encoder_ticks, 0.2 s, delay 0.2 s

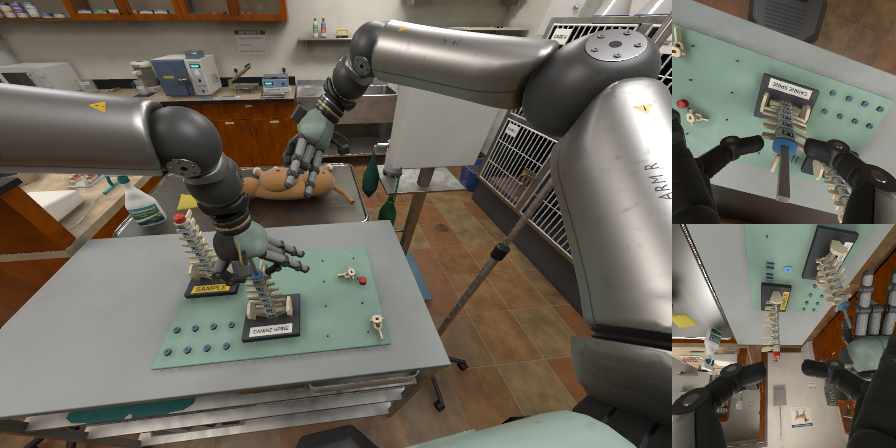R joints 122 21 -113 70 -45 59 -21, 627 13 377, -10 65 -75, -99 -14 1, 33, tips 0 -26 129, 23 103 129, 0 25 131, -23 102 129. L joints 129 27 -114 118 -67 30 98, 445 102 229, -4 -3 -100, -15 99 -2, 38, tips 0 28 129, 23 -102 130, 0 -27 131, -23 -102 130. Torso joints 782. Base. Camera 140 -14 635, 73 -13 -67, -18 -98 0
3431,2284,761,2846,1538,2716,1810,33,0,-26,129,23,103,129,0,25,131,-23,102,129,3511,2356,746,3388,1281,2384,3163,38,0,28,129,23,-102,130,0,-27,131,-23,-102,130,782,0,0,2048

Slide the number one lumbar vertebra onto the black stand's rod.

3420,2339,729,3010,1474,2528,1895,41,0,-30,129,23,103,129,0,29,130,-23,102,129,3626,2459,775,3550,1288,2350,2958,38,0,28,129,23,-102,130,0,-27,131,-23,-102,130,782,0,0,2048
